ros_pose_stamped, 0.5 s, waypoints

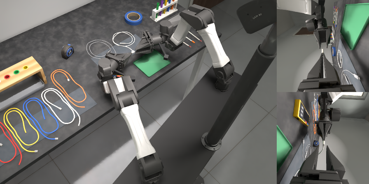R 506 -189 116, 55 83 -6, 6 3 100, 24. L 518 -142 116, 16 -99 5, -4 -6 -100, 2. Camera -68 637 1126, 33 -49 -81, -79 -61 6
right_pose: {position: {x: 0.5060, y: -0.1890, z: 0.1157}, orientation: {x: 0.219, y: 0.695, z: 0.659, w: 0.187}}
right_gripper: {position: 0.0235}
left_pose: {position: {x: 0.5176, y: -0.1416, z: 0.1156}, orientation: {x: -0.072, y: 0.685, z: -0.724, w: 0.039}}
left_gripper: {position: 0.0018}

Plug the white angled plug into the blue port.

right_pose: {position: {x: 0.5103, y: -0.1742, z: 0.1137}, orientation: {x: 0.212, y: 0.699, z: 0.653, w: 0.201}}
left_pose: {position: {x: 0.5175, y: -0.1417, z: 0.1148}, orientation: {x: -0.066, y: 0.685, z: -0.724, w: 0.046}}
left_gripper: {position: 0.0000}
